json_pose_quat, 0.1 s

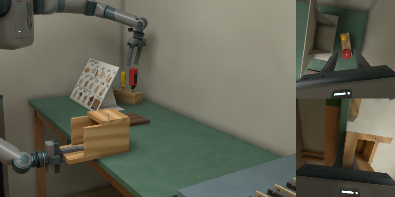R 448 -194 10, 81 59 0, 0 0 100, 18. L 530 671 261, -21 14 -97, 56 83 0, 64. Base. Camera 812 -1563 599, -8 97 -25, 100 9 3
{"right": {"position": [0.448, -0.194, 0.010], "rotation": [0.319, 0.320, 0.632, 0.630], "gripper": 0.018}, "left": {"position": [0.530, 0.671, 0.261], "rotation": [0.124, -0.288, -0.949, -0.036], "gripper": 0.064}, "base": [0.000, 0.000, 0.000]}

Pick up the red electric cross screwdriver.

{"right": {"position": [0.448, -0.194, 0.012], "rotation": [0.320, 0.317, 0.627, 0.636], "gripper": 0.000}, "left": {"position": [0.532, 0.671, 0.248]}}
